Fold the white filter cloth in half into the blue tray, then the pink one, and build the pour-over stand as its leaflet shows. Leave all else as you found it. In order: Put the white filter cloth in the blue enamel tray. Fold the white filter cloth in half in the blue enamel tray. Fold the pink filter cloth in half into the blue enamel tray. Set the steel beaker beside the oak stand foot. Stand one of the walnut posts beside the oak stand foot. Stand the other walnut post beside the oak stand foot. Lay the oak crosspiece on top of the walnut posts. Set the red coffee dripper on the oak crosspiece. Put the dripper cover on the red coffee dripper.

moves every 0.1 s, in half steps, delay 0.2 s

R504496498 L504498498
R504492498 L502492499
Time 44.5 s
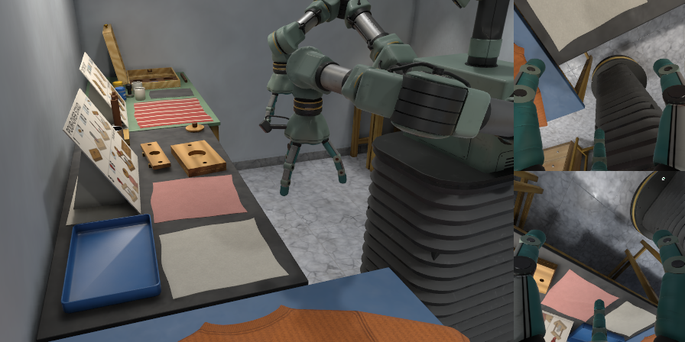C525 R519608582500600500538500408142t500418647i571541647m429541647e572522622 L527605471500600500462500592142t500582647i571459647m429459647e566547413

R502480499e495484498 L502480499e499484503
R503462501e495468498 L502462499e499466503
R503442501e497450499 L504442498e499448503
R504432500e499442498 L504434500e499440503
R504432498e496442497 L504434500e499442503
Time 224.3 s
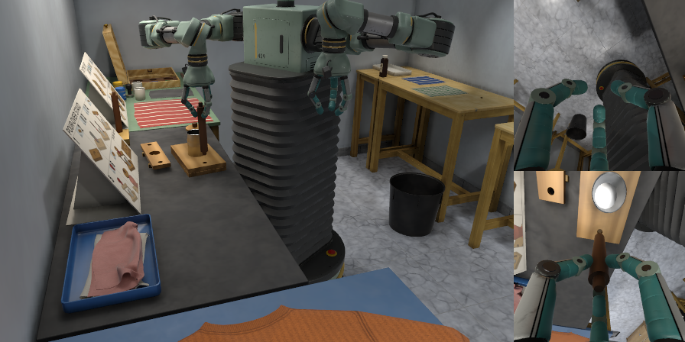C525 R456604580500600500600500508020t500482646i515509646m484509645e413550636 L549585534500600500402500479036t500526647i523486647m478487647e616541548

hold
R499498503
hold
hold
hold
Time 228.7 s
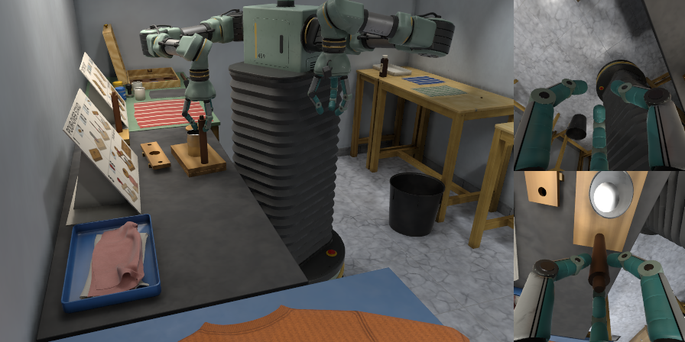C525 R456612581499600501600501508029t500477647i519511646m480511646e413555636 L549585534500600500402500479036t500526647i523486647m478487647e616541548

Rm498502501
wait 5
R502496504
hold
hold
hold
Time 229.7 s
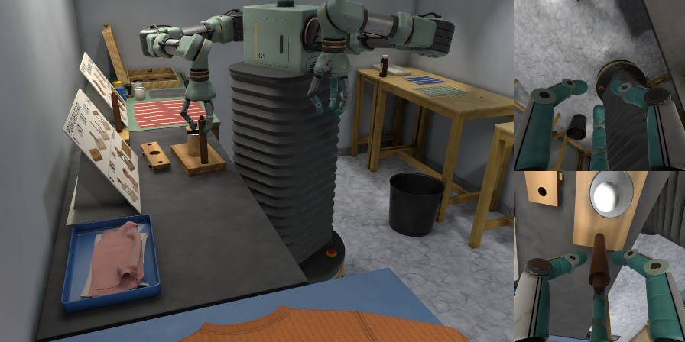C525 R456612581499600501600501508040t500472646i524514646m476514647e413555636 L549585534500600500402500479036t500526647i523486647m478487647e616541548

R502470504
R497440506
R479408520
R456402541
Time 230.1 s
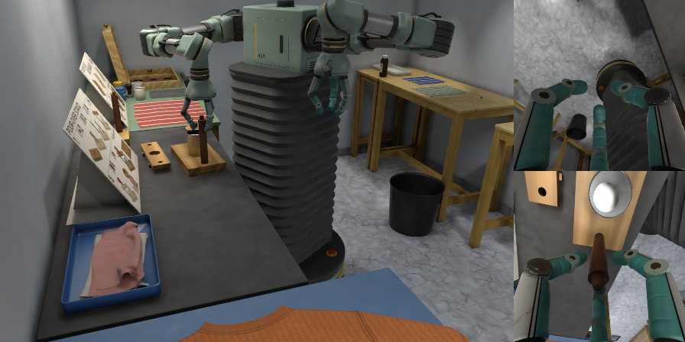C525 R456609581499600501600501508040t500472646i524514646m476514647e413553636 L549585534500600500402500479036t500526647i523486647m478487647e616541548

R424420569
R397448592500498500500
R378474607
R372488612
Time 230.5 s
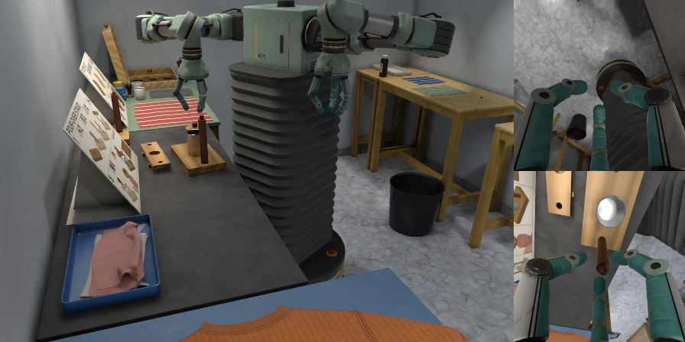C525 R446596589499600500600501508040t500472646i524514646m476514647e405543646 L549585534500600500402500479036t500526647i523486647m478487647e616541548

R371494615500498500500
R372496614
R372496614500498500500
R374496613
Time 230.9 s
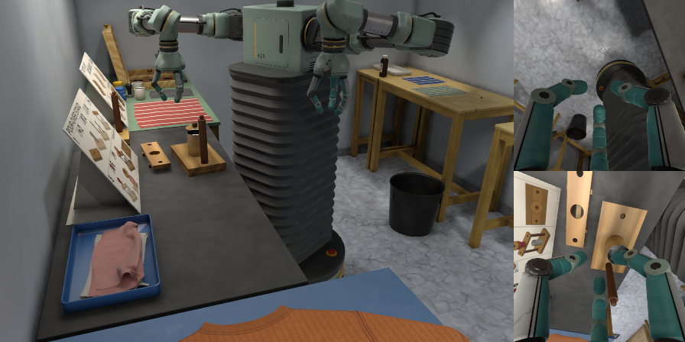C525 R425594607499600500600501509040t500472646i524514646m476514647e395541670 L549585534500600500402500479036t500526647i523486647m478487647e616541548

R372498614502498499500
R372496612500498500500
R372498612500498500500
R372498612
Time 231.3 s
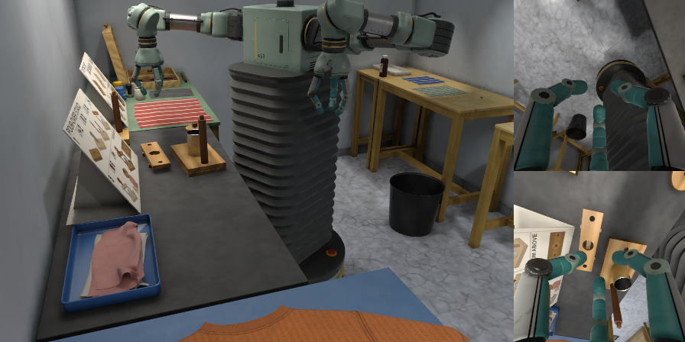C525 R404594625500600500599500510040t500472646i524514646m476514647e391541695 L549585534500600500402500479036t500526647i523486647m478487647e616541548

R372498612500498500500
R373496612
R375496611
R381496605501498502500
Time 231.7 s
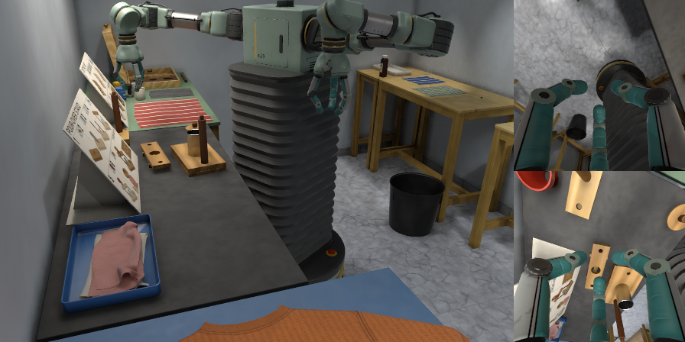C525 R383594643500600500599500511040t500472646i524514646m476514647e393541713 L549585534500600500402500479036t500526647i523486647m478487647e616541548

R399498591
R420498571
R452498546
hold
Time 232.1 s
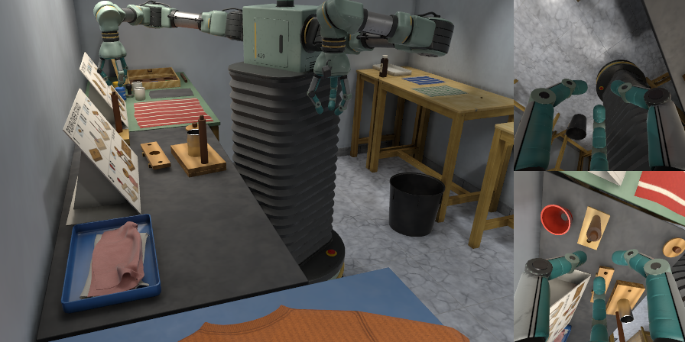C525 R365594659500600500599500512040t500472646i524514646m476514647e395541722 L548584534500600500402500479036t500526647i523486647m478487647e616541548

hold
hold
R503496501500500500500
hold
hold
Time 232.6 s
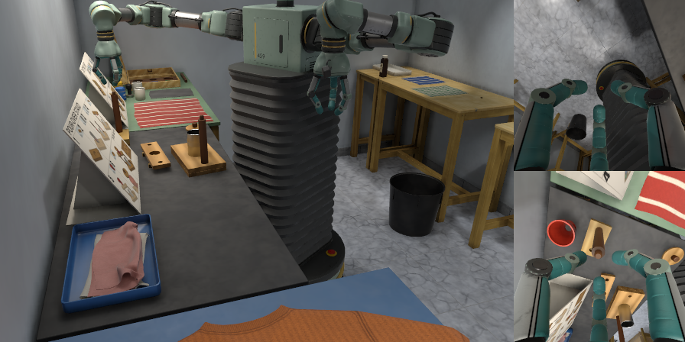C525 R362594662500600500599500512040t500472646i524514646m476514647e396541724 L549585534500600500402500479036t500526647i523486647m478487647e616541548

R503514496
R503530492500498500500
R503548492
R502554495
R502558499
